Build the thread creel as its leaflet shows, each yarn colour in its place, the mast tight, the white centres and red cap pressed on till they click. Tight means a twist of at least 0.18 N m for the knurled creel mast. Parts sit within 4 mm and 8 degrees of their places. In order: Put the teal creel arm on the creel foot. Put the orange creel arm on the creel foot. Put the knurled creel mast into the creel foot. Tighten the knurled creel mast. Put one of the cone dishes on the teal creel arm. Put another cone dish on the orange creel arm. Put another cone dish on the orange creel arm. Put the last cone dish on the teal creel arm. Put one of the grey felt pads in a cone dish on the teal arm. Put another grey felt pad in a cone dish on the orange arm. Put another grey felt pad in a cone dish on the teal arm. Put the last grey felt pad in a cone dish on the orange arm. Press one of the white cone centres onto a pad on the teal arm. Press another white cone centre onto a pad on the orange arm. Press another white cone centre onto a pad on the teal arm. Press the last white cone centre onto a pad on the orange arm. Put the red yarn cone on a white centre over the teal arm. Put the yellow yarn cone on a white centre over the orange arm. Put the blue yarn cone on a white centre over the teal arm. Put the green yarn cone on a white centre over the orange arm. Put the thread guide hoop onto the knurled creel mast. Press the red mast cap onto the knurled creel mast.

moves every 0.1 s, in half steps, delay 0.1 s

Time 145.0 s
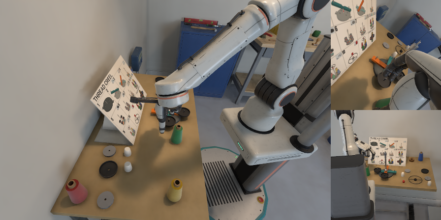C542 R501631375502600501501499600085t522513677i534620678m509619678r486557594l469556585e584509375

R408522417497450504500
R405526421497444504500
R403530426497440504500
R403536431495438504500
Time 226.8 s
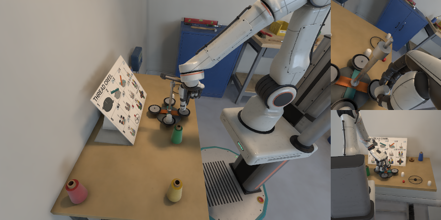C542 R531639418500600497532503595019t522546676i534587677m509587677r485561580l469559572e601503389

R513528523504494500500
R504516509
Rt502524492i498488496m499488495r500501499
R500500500t501521494i498490497m500489496
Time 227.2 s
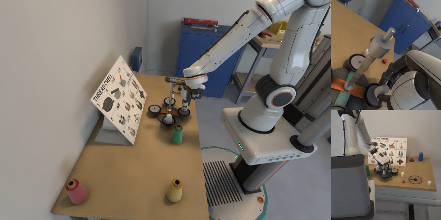C542 R535645424500600498527502596019t522546676i534587677m509587677r485561580l469559572e601503390

Rt501518494i498491497m500491496
hold
hold
R498500501
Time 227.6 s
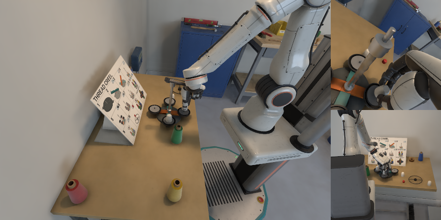C542 R535645424500600499527501596019t521546676i533587678m509587677r486561579l469559572e600503390

hold
hold
hold
R499502498
R498506496503500496500
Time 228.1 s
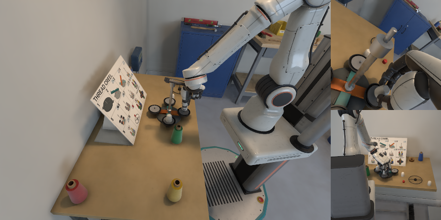C542 R535645424500600499527501596019t521546676i533587677m509587677r486561579l469559572e600503390

R498508496502500495500
R499510498
R502510499
R501508502
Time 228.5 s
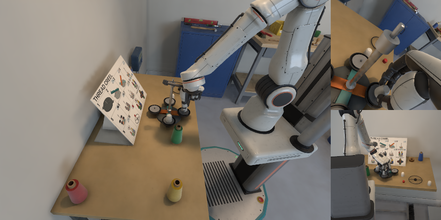C542 R535647424503600500527499596019t521546676i533587677m509587677r486561579l469559572e596504390

R500508500
R500510500
hold
R500502500
